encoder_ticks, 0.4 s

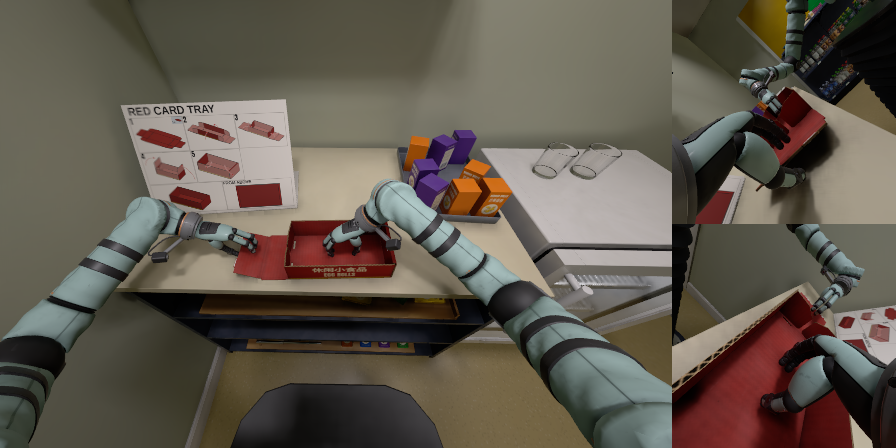R joints 51 25 -36 93 99 -95 -8, 466 -11 15, 0 0 -100, -1 100 0, 44, tips 13 11 105, 18 68 105, 4 68 105. L joints 29 52 -14 88 142 -93 -47, 459 241 27, 1 -42 -91, -3 91 -42, 39, tips 12 -14 104, 18 -65 105, 3 -65 105. Torso joints 233. Base. Head 1 42. Camera 145 3 504, 65 1 -76, 2 -100 0
2632,2338,1635,3109,3173,964,1958,44,13,11,105,18,68,105,4,68,105,2375,2636,1884,3050,3661,986,1512,39,12,-14,104,18,-65,105,3,-65,105,233,0,0,2048,2058,2522

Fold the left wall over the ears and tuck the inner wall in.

2625,2334,1633,3101,3168,967,1947,48,14,10,105,18,67,106,4,73,107,2391,2615,1867,3087,3618,1027,1544,39,12,-14,104,18,-65,105,3,-66,106,233,0,0,2048,2058,2522
